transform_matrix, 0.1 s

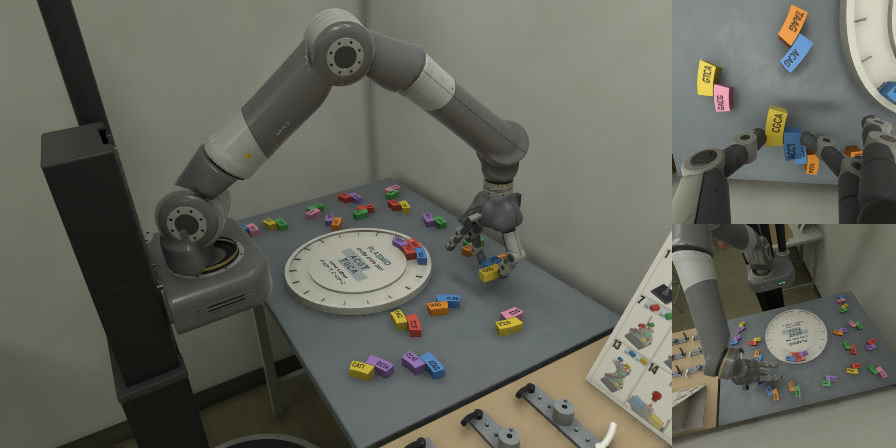R 644 -161 80, 0 3 -100, -2 100 3, 44, tips 0 -35 176, 30 107 171, 0 32 178, -30 108 170. Base. Camera -64 -889 720, 37 80 -47, 88 -46 -9
matrix: -1.000 -0.021 0.004 0.644 -0.021 0.999 0.026 -0.161 -0.005 0.026 -1.000 0.080; gripper: 0.044; thumb: 0.000 -0.035 0.176; index: 0.030 0.107 0.171; middle: 0.000 0.032 0.178; ring: -0.030 0.108 0.170
base: 0.000 0.000 0.000

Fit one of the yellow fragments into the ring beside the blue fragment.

matrix: -0.958 -0.287 -0.012 0.615 -0.287 0.958 0.024 -0.112 0.004 0.027 -1.000 0.080; gripper: 0.029; thumb: 0.000 -0.025 0.173; index: 0.030 0.106 0.171; middle: 0.000 0.017 0.173; ring: -0.030 0.106 0.171
